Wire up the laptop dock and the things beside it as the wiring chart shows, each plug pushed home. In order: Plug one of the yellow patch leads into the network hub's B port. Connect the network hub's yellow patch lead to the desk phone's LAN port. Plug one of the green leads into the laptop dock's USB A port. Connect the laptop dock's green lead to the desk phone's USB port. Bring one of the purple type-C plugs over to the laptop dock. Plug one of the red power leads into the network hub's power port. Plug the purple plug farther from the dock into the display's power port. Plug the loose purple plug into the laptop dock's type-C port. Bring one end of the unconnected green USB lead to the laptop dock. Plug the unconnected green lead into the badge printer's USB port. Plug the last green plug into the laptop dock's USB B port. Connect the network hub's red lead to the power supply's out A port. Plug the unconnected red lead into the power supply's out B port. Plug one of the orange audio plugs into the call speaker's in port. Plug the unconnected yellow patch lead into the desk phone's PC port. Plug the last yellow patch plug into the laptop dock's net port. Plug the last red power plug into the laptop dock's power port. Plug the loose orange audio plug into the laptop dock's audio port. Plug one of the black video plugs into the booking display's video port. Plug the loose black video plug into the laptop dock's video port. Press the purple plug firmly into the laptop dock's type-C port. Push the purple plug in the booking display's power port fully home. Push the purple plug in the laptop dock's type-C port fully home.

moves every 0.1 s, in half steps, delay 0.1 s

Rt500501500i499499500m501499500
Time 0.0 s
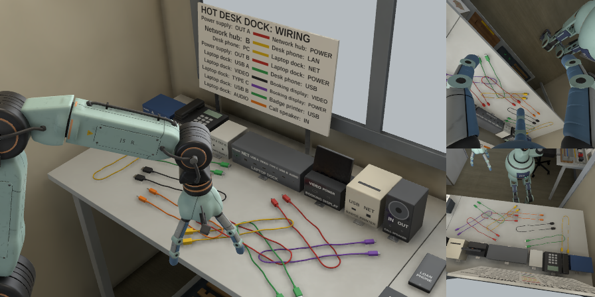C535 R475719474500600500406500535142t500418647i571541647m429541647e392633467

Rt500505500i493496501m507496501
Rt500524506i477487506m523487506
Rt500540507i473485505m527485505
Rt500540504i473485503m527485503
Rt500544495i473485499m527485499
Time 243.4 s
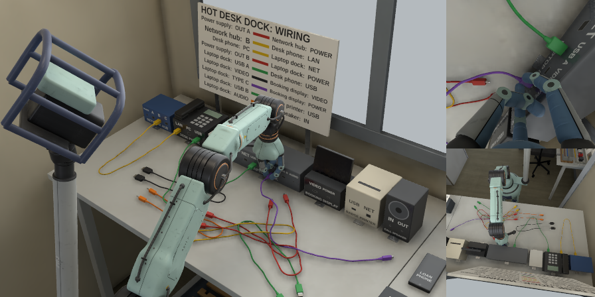C535 R517781606498600505565498576019t500529602i513505648m490504648e474713529

hold
hold
hold
hold
R499502498
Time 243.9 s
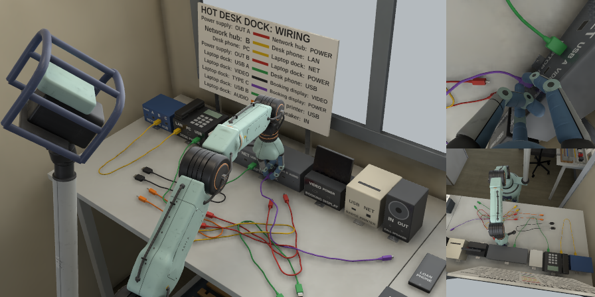C535 R517780607498600505565498576019t500528602i513504648m490504648e474713529

R497502495
hold
R500502500
R501502502
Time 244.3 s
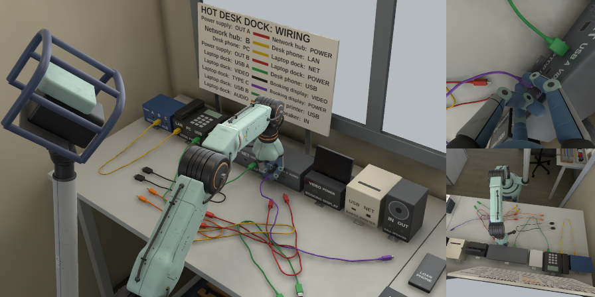C535 R517781606498600505565498576019t500529602i513505648m490504648e474712529

R502500503
R502500503
R502500503
hold
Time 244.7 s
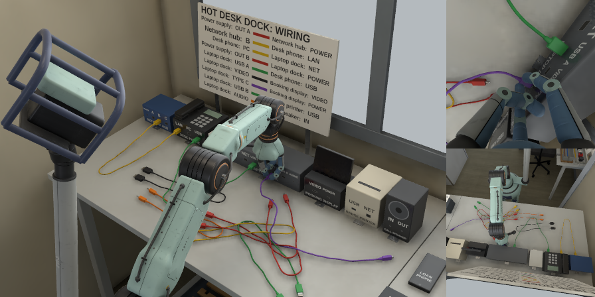C535 R517781606498600505565498576019t500528602i513504648m490504648e474713529

hold
hold
R498502497501498495500
R496502493504496491500
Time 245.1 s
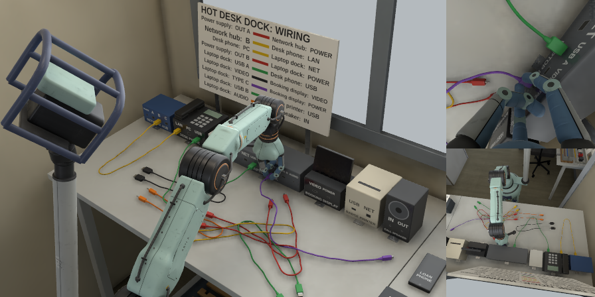C535 R517781606498600505565497576019t500529602i513504648m490503648e474713529

R497500495505498493500
hold
R501498502
R502498503
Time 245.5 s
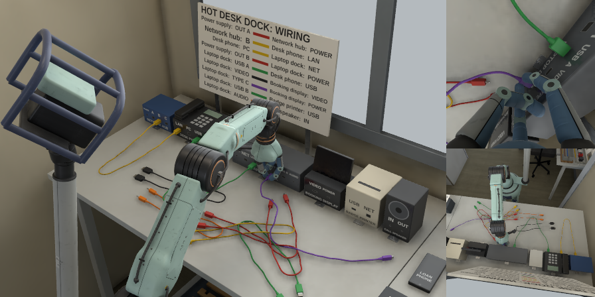C535 R517781606503600507564493577019t500529602i513504648m490503648e472709527

R502500503
R502500503
R502500503
hold
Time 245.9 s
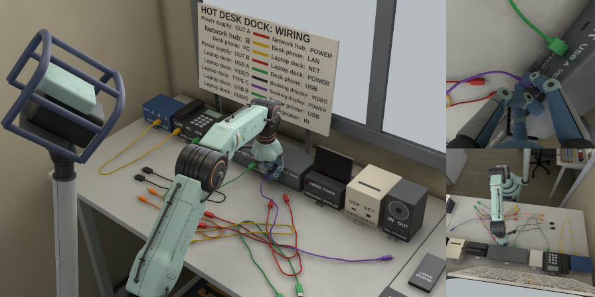C535 R517781606503600507564493577019t500528602i513504648m490503648e472710527

R504502502
hold
R505500504
hold
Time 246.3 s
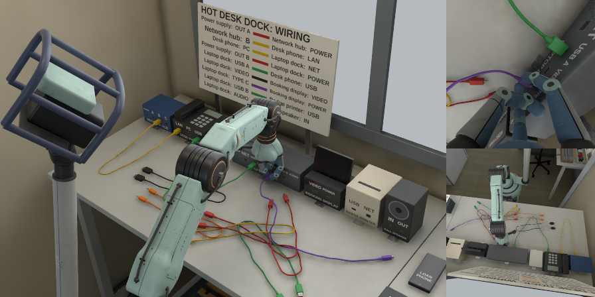C535 R518781607502600507564493577019t500529602i513504648m490502647e473710528

hold
hold
hold
hold
hold
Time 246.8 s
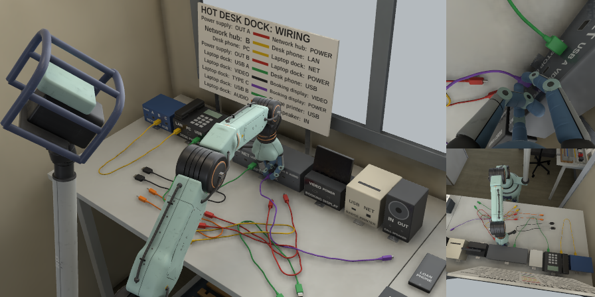C535 R518781607502600507564493577018t500528602i513503648m490501647e473711528

R501502502
R499502498
hold
R498500501
hold
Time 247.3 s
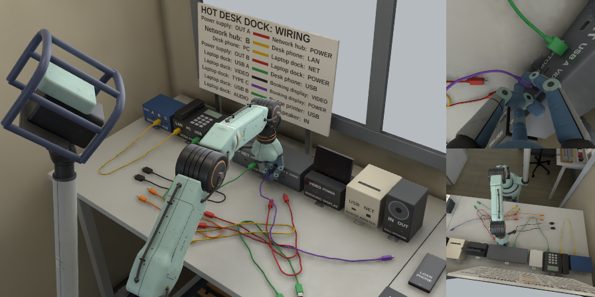C535 R518781607503600507564493577019t500529602i513503648m490502647e473710527

R499500503
hold
hold
hold
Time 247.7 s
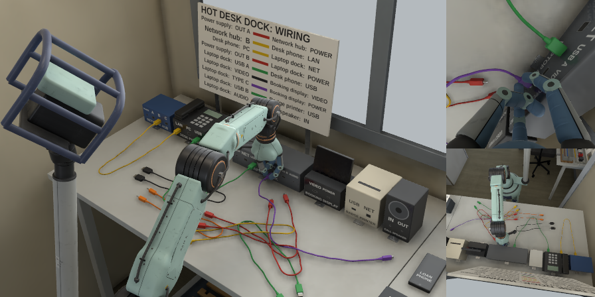C535 R517781607503600507564493577018t500528602i513504648m490502647e472710528

hold
R499500498
R496500498
R496500498
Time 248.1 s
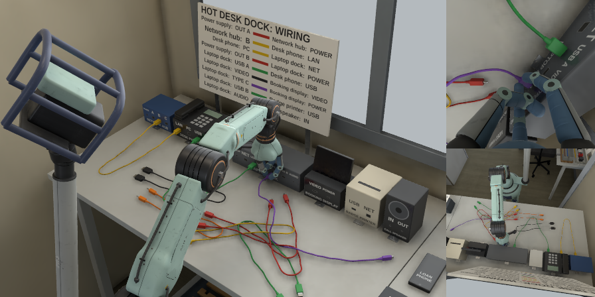C535 R517781607503600507564493577019t500529602i513505648m490502647e472710528

hold
hold
hold
hold
R498500501
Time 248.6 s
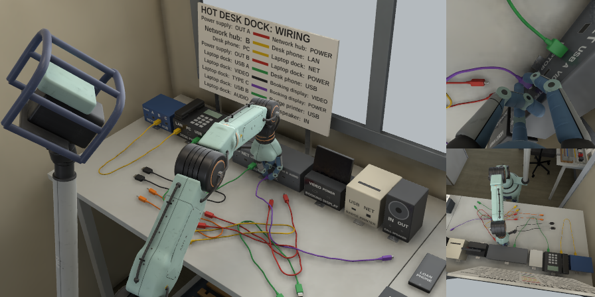C535 R517781607503600507564493577019t500528602i513506649m490502647e472709527

R497500502
R499500503
hold
R501502502
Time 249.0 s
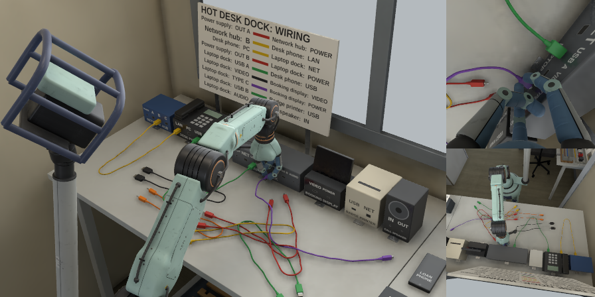C535 R516781607503600507564493577019t500528602i513506649m490502647e472710527

R502500503
hold
hold
hold
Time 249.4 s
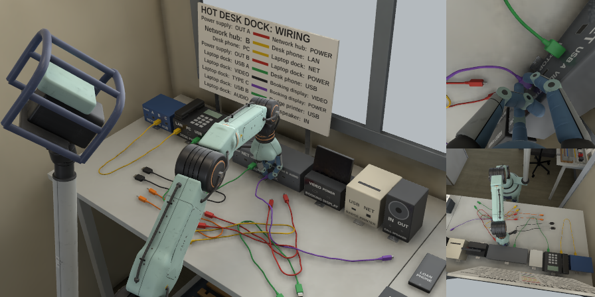C535 R517781607503600507564493577019t500529602i513506649m490502647e472710528

R499502498
hold
R497500499
hold
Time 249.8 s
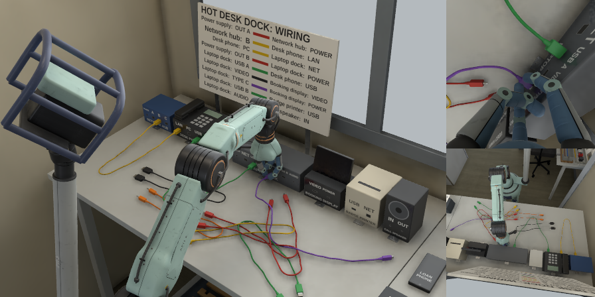C535 R516781607503600507564493577019t500528602i513506649m490502647e472710528

R499500503
R502500503
R502500503
R502500503
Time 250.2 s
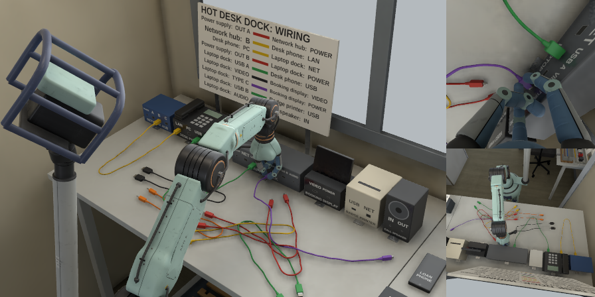C535 R516781607503600507564493577019t500529602i513506649m490501647e472710528

hold
hold
R503500501
hold
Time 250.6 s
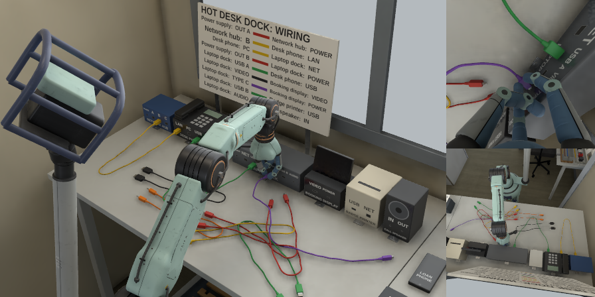C535 R516781608503600507564493577019t500528602i513506649m491501647e472711528

hold
hold
hold
R504500500
R507500496
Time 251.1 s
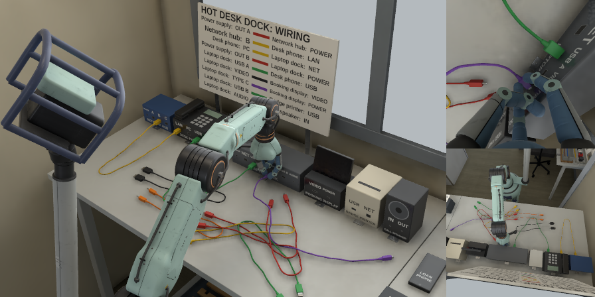C535 R516781608502600507564493577019t500529602i513506649m491501647e472711528

R507502496
R508500498
R506500499
R507502500
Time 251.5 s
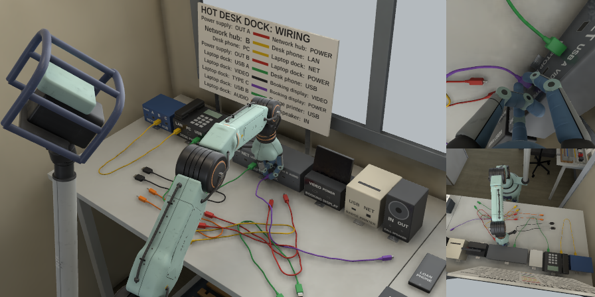C535 R517781607502600507564493577018t500529602i514504649m491501647e473710528

hold
R506502503
hold
R506502503500500500500
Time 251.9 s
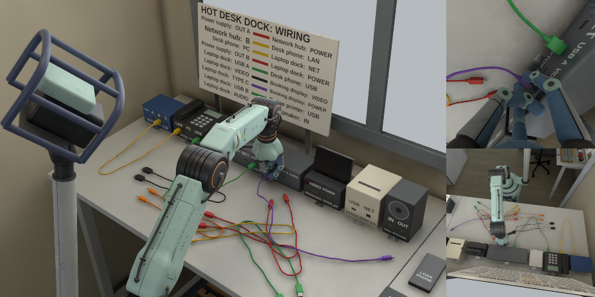C535 R518781607502600507564493577018t500528602i515503648m492500646e473711528

hold
hold
hold
R507500500
R508500498
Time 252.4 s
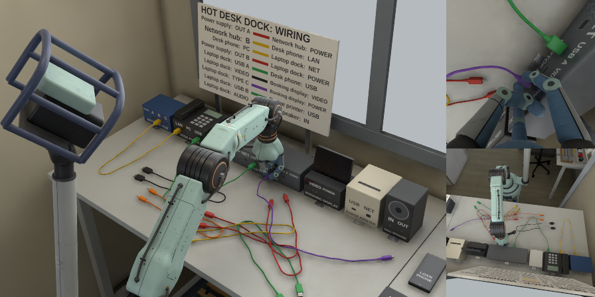C535 R518781607502600507563493577018t500529602i515503648m492499646e473711528

R509500495
R509500495
R505500497
R502500496
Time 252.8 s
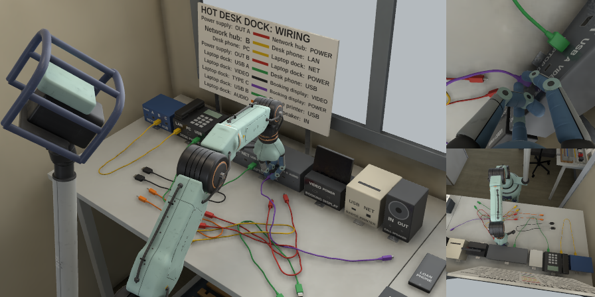C535 R519781606502600507564493577018t500528602i515502648m492500646e473711528

R500500496
R496500498
R495500499
R495500499i496501498m497503500
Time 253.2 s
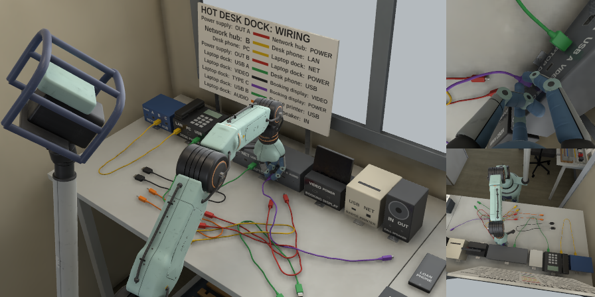C535 R519781605502600507564493577015t500529602i512504648m494502646e473709527

R496500498i494496496m493508502
R499500498i492492494m489512504
Ri492490493m491513503
Ri494492495m497508502
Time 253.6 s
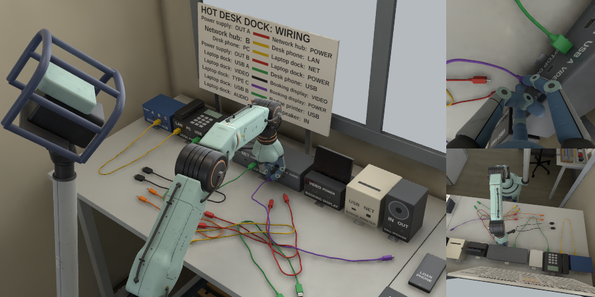C535 R518781605502600507564493577019t500528602i508505646m488507647e473709526

Ri502500501m503497499
Ri505505504m506492498
Ri505506504m506492498
Ri503504503
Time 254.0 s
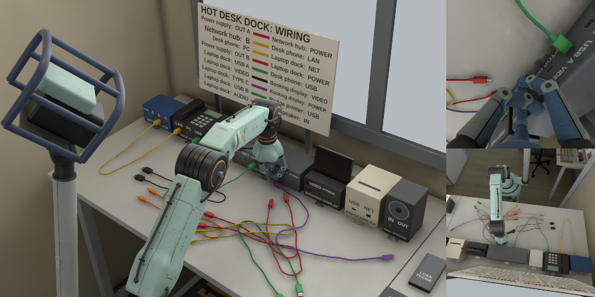C535 R518781605502600507564493577017t500528602i505501644m487510648e473709526

hold
Rm501499500
R495494491
R485486479
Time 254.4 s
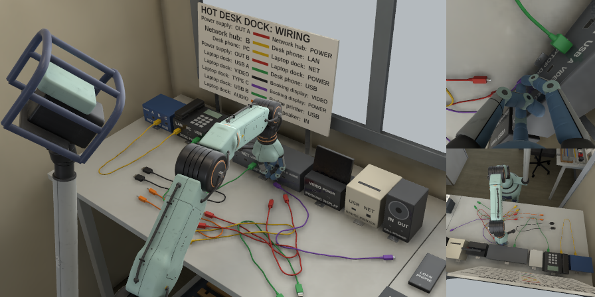C535 R518781605502600507564493577016t500529602i508505647m491506647e473709526

R487478457502488499500
R496474438504472495500
R505480432509454492500
R510492438513436490500
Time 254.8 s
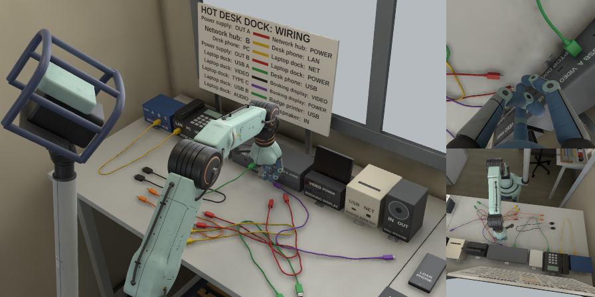C535 R516777596503600509555490583016t500528602i508505647m491505647e469699518

R516510449514434492500
R515526459511444496500
R509532472507462496500
R504528486503484498500
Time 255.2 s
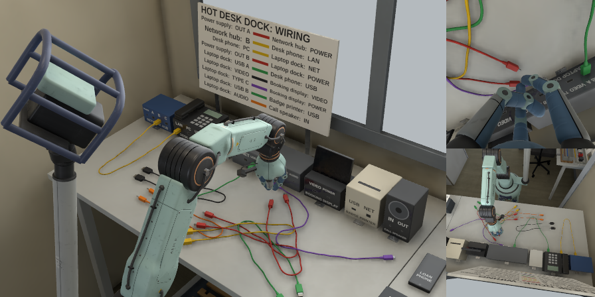C535 R519778585502598521513479597016t500529602i508505647m491505647e467690506

R500518496500496500500
R502508499
hold
hold
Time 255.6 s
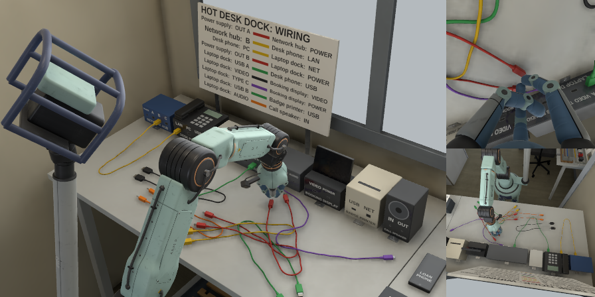C535 R519782583501597522505478597016t500528602i508505647m491505647e467690506

Ri505502500m496502500
Ri508505500m492504500
hold
Ri505503500
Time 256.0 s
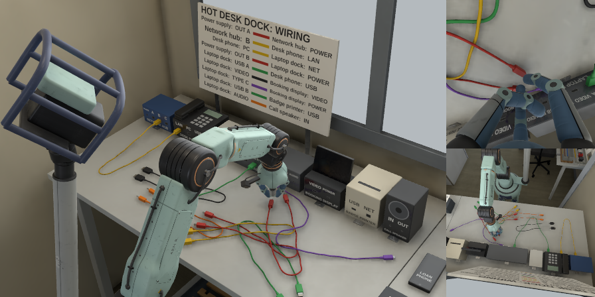C535 R519782583501597522505478597023t500528602i513508647m487508647e468690506

Ri502501500
hold
hold
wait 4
R499502498500502500500
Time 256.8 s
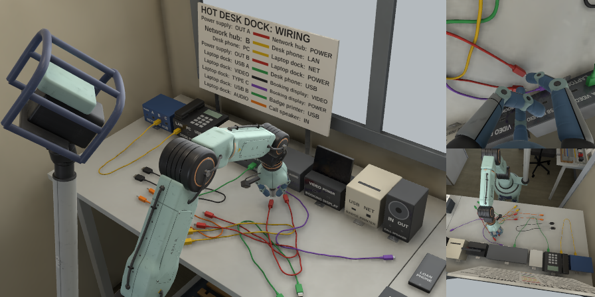C535 R519782583501597522505478597028t500529602i516510647m483509647e468690506

R495504496500506500500
R494504494500508500500
R496506493500508500500
R496506493500508500500
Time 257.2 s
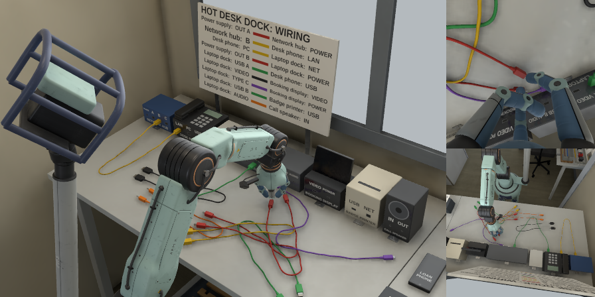C535 R518783582502597522509478597028t500528602i516510647m483509647e467690505

R494506494500510500500
R494504494500510500500
R494504494500508500500
R496506493500508500500
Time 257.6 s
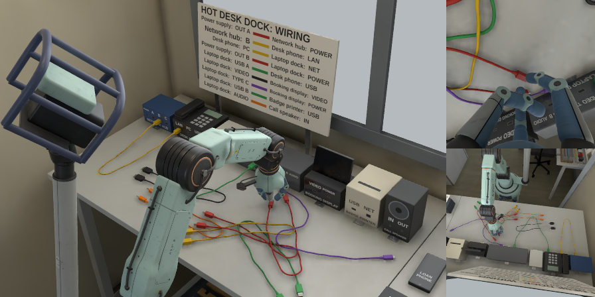C535 R517784581504597522516478596028t500529602i516510647m483509647e466689504

R496506493500510500500
R497508495
R499510498500502500500
R500510500
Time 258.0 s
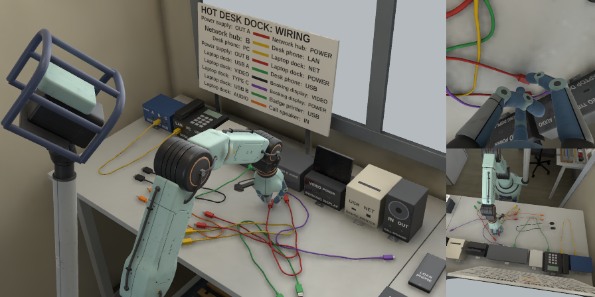C535 R516786579505597522522478595028t500528602i516510647m483509647e465688504

R500510500
R500510500
R500512500
R500512500
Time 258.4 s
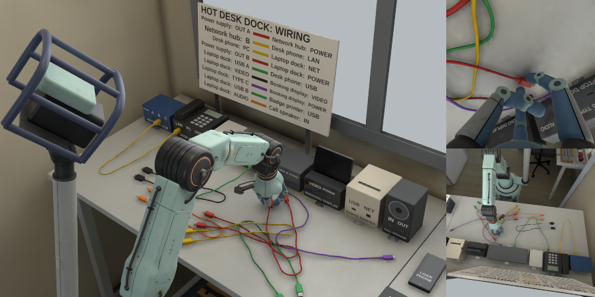C535 R516788579505597522522478595028t500529602i516510647m483509647e466689504

R500510500
R500500500
Rm500501500
hold
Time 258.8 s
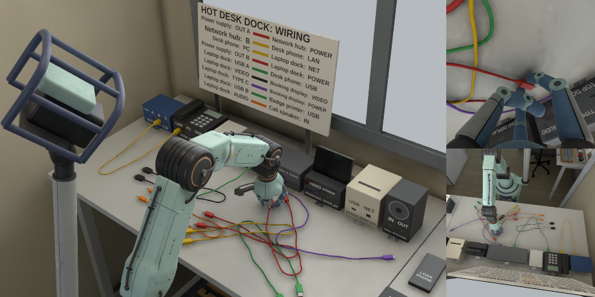C535 R517789579505597522522477595028t500528602i516510647m484509647e466689505

hold
hold
hold
R499498498
hold
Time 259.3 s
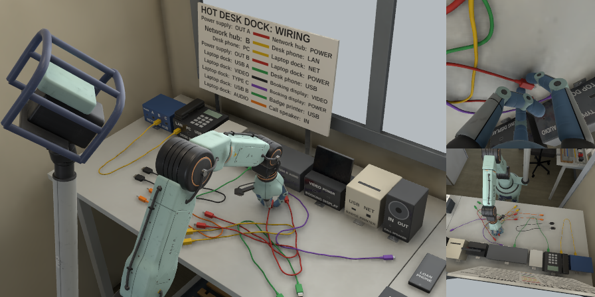C535 R517789580505597522522478595028t500528602i516510647m484510647e466689505

R500498500
hold
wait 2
Ri492495500m508495500
hold
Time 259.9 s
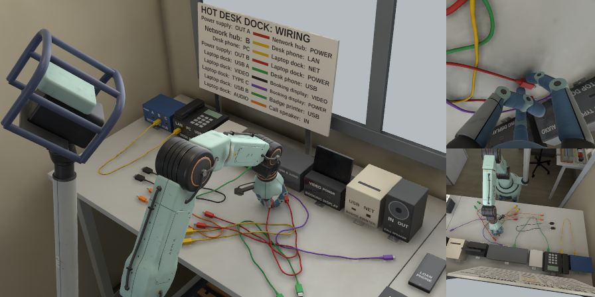C535 R516789579505597522522478595028t500528602i516510647m484510647e466689504

hold
Ri492496498m508495498
Ri489495496m511494496
Ri485494494m515493494
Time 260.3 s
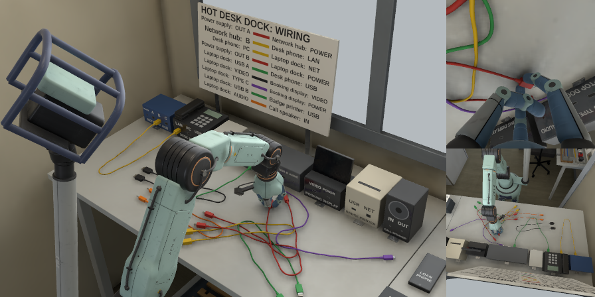C535 R516789580505597522522477595022t500529602i513506648m487506648e466689504

Ri482495492m517493492
Ri480496490m520495490
Ri478497488m522496488
hold
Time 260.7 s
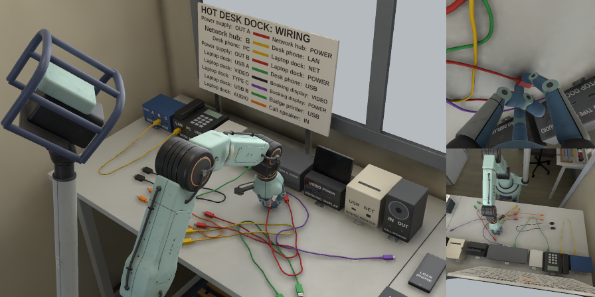C535 R516789580505597522522477595019t500528602i511504648m488503648e466689504

hold
hold
R498486501
R495464503
R487436510
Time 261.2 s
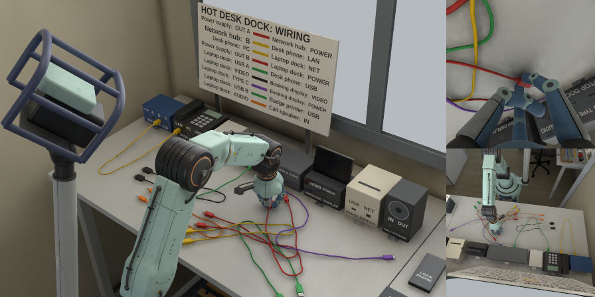C535 R516788580505597522522478595019t500528602i511503648m488503648e465689504

R477416520
R459412533500498500500
R443422545500494500500
R432438554501494502500
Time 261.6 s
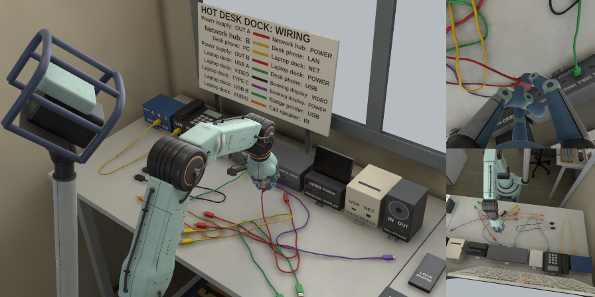C535 R511771584505597522521477595019t500529602i511503648m488503648e461686501

R426450559501496502500
R421462562500496500500
R417472564500494500500
R415480565
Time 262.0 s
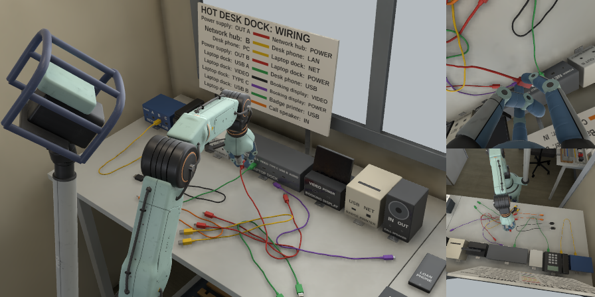C535 R495759597504597522517477596019t500529602i511503648m488503648e458686504

R415484565501498502500
R421488560
R436494549
R456498535
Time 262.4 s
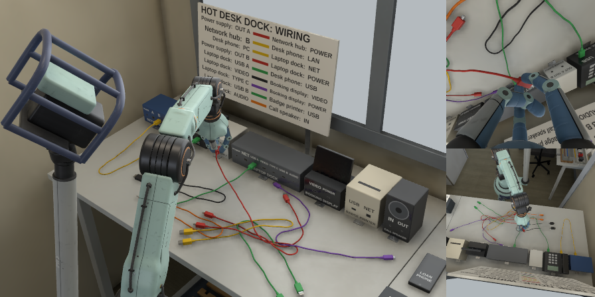C535 R477756611504597522515478596019t500528602i511503648m488503648e454690513

R474500522
R489500509
hold
hold
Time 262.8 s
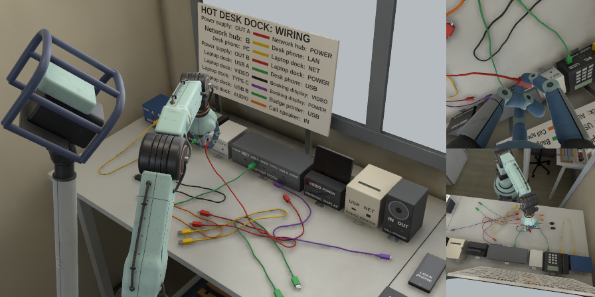C535 R470755616504597522515478596019t500529602i511503648m488503648e452692517

hold
hold
B500502500
B500504500
